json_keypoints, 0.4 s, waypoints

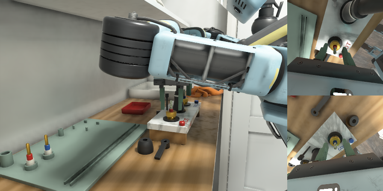R 399 -103 109, -1 -1 -100, -45 -89 1, 46. L 387 100 109, 1 1 -100, -97 -24 -1, 46. Base. Camera 179 714 287, 44 -87 -21, -89 -44 -3
{"right": {"points": [399.5, -101.8, 229.3, 413.7, -73.3, 108.9, 384.1, -132.7, 109.7]}, "left": {"points": [386.7, 98.7, 229.4, 355.5, 91.9, 109.1, 419.5, 107.7, 109.7]}, "base": [0.0, 0.0, 0.000]}

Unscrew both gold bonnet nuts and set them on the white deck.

{"right": {"points": [399.1, -102.7, 211.7, 413.4, -74.1, 91.4, 383.7, -133.5, 92.0]}, "left": {"points": [386.6, 98.4, 211.0, 355.4, 91.6, 90.7, 419.5, 107.4, 91.3]}, "base": [0.0, 0.1, 0.000]}
